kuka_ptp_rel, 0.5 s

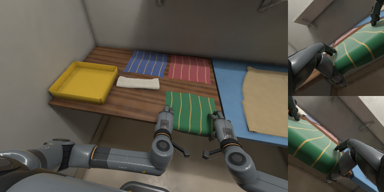R joints 16 84 -74 126 -46 -56 123, 458 -241 -11, 51 -1 -86, 86 1 51, 96, tips 16 -13 122, 28 98 126, 6 107 125, -13 40 66. L joints 22 27 -79 110 -42 -83 93, 449 -34 -16, 50 -2 -86, -86 -3 -50, 96, tips 17 13 122, 29 -106 124, 6 -107 125, -13 -41 66. Torso joints 597. Base. Head 11 50. Camera 124 15 546, 62 13 -77, 20 -98 0

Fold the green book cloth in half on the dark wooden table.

R: PTP_REL {A1 -1.02, A2 1.96, A3 0.25, A4 2.68, A5 -0.30, A6 -0.98, A7 -0.02}
R: SET_index({index_x 0.7, index_y 9.6, index_z -1.7})
L: PTP_REL {A1 -0.70, A2 0.13, A3 -0.11, A4 2.44, A5 -0.57, A6 -1.62, A7 -1.45}
L: GRIP(95.6)
L: SET_middle({middle_x 0.0, middle_y -2.1, middle_z -0.2})
